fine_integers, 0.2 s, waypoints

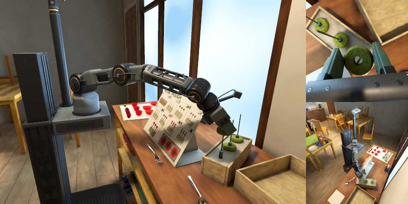R 574 -541 213, 61 -19 -77, -30 -96 0, 57. Base. Camera 94 -1040 500, 32 90 -28, 94 -33 0
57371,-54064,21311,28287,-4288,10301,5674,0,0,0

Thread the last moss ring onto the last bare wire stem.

57272,-54083,17499,28271,-4290,10305,4676,-2,0,-4
